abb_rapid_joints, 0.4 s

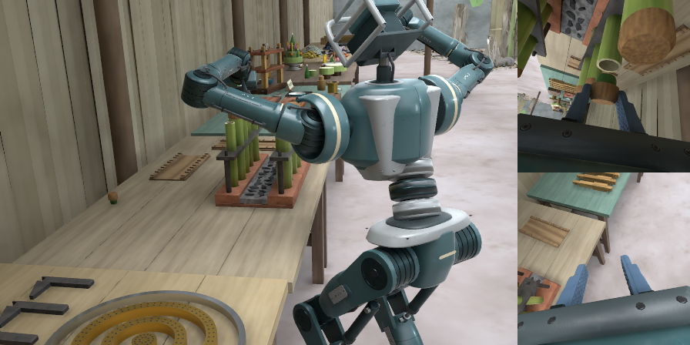R joints 135 73 -96 104 -102 90 -143, 483 -427 1138, 70 -20 -68, -21 -98 6, 50. L joints 119 46 -100 101 -89 57 -149, 570 134 1045, 62 -35 -70, 48 87 -1, 38. Torso joints 263. Base. Camera -1023 1050 1350, 81 -50 -30, -53 -84 -5
T_ROB_R: MoveAbsJ [135.3,73.5,-96.1,103.9,-101.5,89.5,-142.9], vmax, fine, tool0;
T_ROB_R: g_MoveTo 50.5;
T_ROB_L: MoveAbsJ [119.0,45.7,-99.9,100.5,-89.3,56.7,-149.3], vmax, fine, tool0;
T_ROB_L: g_MoveTo 37.6;
Set_torso [262.6];
Set_base [0.0,0.0,0.0];

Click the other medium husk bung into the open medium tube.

T_ROB_R: MoveAbsJ [135.4,73.3,-96.0,103.7,-101.4,89.7,-143.0], vmax, fine, tool0;
T_ROB_L: MoveAbsJ [118.0,45.9,-103.1,102.4,-92.4,53.3,-147.2], vmax, fine, tool0;
T_ROB_L: g_MoveTo 28.1;
Set_torso [261.1];
Set_base [0.1,0.0,0.0];
